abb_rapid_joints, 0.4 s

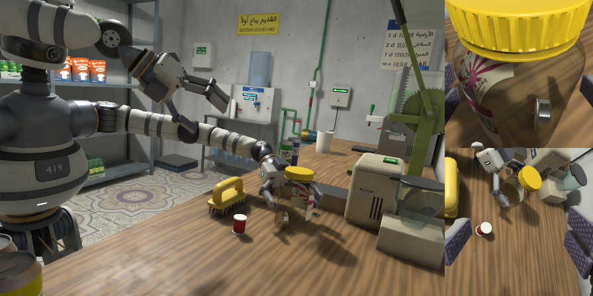R joints 149 7 52 77 -30 -28 128, 510 100 271, 53 63 -57, 79 -12 60, 96. L joints 91 39 91 40 -26 -40 -74, 681 269 67, 73 -59 -34, -63 -78 0, 120. Torso joints 443. Camera 867 -407 342, -51 83 -22, 84 54 8
T_ROB_R: MoveAbsJ [148.8,6.9,51.9,77.0,-29.6,-27.9,128.5], vmax, fine, tool0;
T_ROB_R: g_MoveTo 96.1;
T_ROB_L: MoveAbsJ [91.0,39.1,91.5,40.2,-26.3,-39.5,-73.6], vmax, fine, tool0;
T_ROB_L: g_MoveTo 119.9;
Set_torso [442.8];

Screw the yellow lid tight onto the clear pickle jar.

T_ROB_L: MoveAbsJ [93.7,50.6,88.9,55.5,-27.6,-36.6,-69.6], vmax, fine, tool0;
